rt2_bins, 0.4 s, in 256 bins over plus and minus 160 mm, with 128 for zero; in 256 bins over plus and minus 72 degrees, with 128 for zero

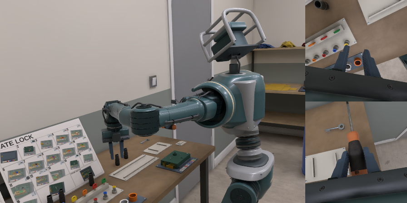R 491 -193 101, 65 -1 -76, -2 -100 0, 33. L 399 387 147, 1 -1 -100, -64 -77 0, 30. Base. Camera -338 1141 595, 57 -80 -21, -82 -57 -5

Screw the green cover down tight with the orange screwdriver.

0 132 124 79 128 128 128 255 128 128 128 128 128 128 184 128 128 128
